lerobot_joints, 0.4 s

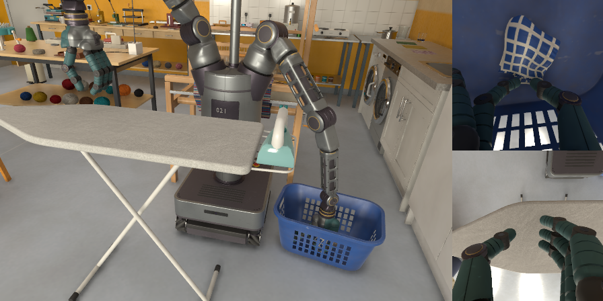R joints 32 16 12 105 -27 55 -96, 561 -485 983, 0 1 -100, 0 100 1, 60, tips 0 -45 232, 37 42 235, 0 43 235, -37 43 235. L joints 64 113 -23 42 -114 -8 -42, 216 616 36, 1 6 -100, 28 96 6, 23, tips 0 21 231, 37 -161 210, 0 -31 235, -37 -162 209. Torso joints 16. Camera 1642 345 1340, -87 -19 -46, -23 97 3
{"right_j1.pos": 32.2, "right_j2.pos": 15.5, "right_j3.pos": 12.2, "right_j4.pos": 105.2, "right_j5.pos": -26.6, "right_j6.pos": 55.5, "right_j7.pos": -95.9, "right_grip.pos": 30, "right_thumb_x.pos": 0.0, "right_thumb_y.pos": -45.4, "right_thumb_z.pos": 232.2, "right_index_x.pos": 36.8, "right_index_y.pos": 42.4, "right_index_z.pos": 234.7, "right_middle_x.pos": 0.0, "right_middle_y.pos": 42.5, "right_middle_z.pos": 234.6, "right_ring_x.pos": -36.8, "right_ring_y.pos": 43.0, "right_ring_z.pos": 234.6, "left_j1.pos": 63.9, "left_j2.pos": 113.3, "left_j3.pos": -22.9, "left_j4.pos": 42.2, "left_j5.pos": -113.7, "left_j6.pos": -7.8, "left_j7.pos": -42.0, "left_grip.pos": 11, "left_thumb_x.pos": 0.0, "left_thumb_y.pos": 20.5, "left_thumb_z.pos": 231.4, "left_index_x.pos": 36.8, "left_index_y.pos": -160.9, "left_index_z.pos": 209.7, "left_middle_x.pos": 0.0, "left_middle_y.pos": -30.6, "left_middle_z.pos": 235.1, "left_ring_x.pos": -36.8, "left_ring_y.pos": -161.5, "left_ring_z.pos": 209.2, "t1.pos": 15.9}

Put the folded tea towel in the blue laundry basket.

{"right_j1.pos": 32.1, "right_j2.pos": 15.5, "right_j3.pos": 12.2, "right_j4.pos": 105.2, "right_j5.pos": -26.6, "right_j6.pos": 55.5, "right_j7.pos": -95.8, "right_grip.pos": 30, "right_thumb_x.pos": 0.0, "right_thumb_y.pos": -45.8, "right_thumb_z.pos": 232.3, "right_index_x.pos": 36.9, "right_index_y.pos": 42.5, "right_index_z.pos": 234.6, "right_middle_x.pos": 0.0, "right_middle_y.pos": 42.6, "right_middle_z.pos": 234.6, "right_ring_x.pos": -36.9, "right_ring_y.pos": 42.6, "right_ring_z.pos": 234.5, "left_j1.pos": 63.8, "left_j2.pos": 113.8, "left_j3.pos": -23.7, "left_j4.pos": 41.5, "left_j5.pos": -113.7, "left_j6.pos": -8.4, "left_j7.pos": -41.1, "left_grip.pos": 7, "left_thumb_x.pos": 0.0, "left_thumb_y.pos": 20.8, "left_thumb_z.pos": 231.8, "left_index_x.pos": 36.9, "left_index_y.pos": -165.0, "left_index_z.pos": 205.8, "left_middle_x.pos": 0.0, "left_middle_y.pos": -20.6, "left_middle_z.pos": 234.5, "left_ring_x.pos": -36.9, "left_ring_y.pos": -161.7, "left_ring_z.pos": 209.3, "t1.pos": 15.7}
